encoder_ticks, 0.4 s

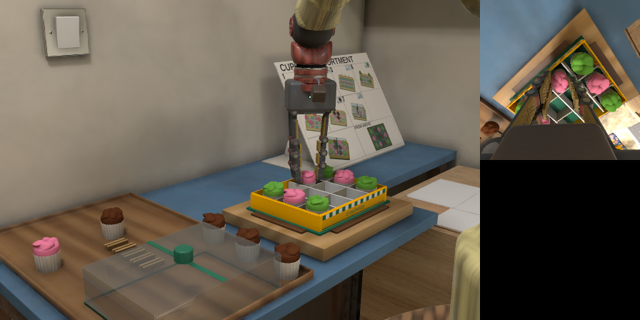R joints 66 59 14 44 0 63 -3, 363 -738 84, 0 0 -100, -89 -46 0, 32. Torso joints 278. Camera 125 243 393, 35 -89 -28, -93 -36 0
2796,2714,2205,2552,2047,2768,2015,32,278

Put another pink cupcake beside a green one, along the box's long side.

2796,2712,2206,2554,2047,2765,2014,44,278
